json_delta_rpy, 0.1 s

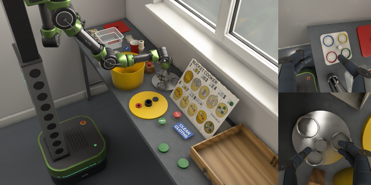R 675 -282 859, 0 0 -100, -87 -49 0, 70, tips 0 -44 146, 12 43 147, -12 43 147. L 359 537 914, 27 30 -92, 94 -30 17, 67, tips 0 43 145, 12 -41 146, -12 -41 146. Base. Camera -222 -1565 2152, 35 65 -68, 88 -48 -1

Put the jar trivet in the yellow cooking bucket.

{"right": {"position": {"x": 0.0, "y": -0.2, "z": -5.9}, "grip": 0.56}, "left": {"grip": 0.54}}
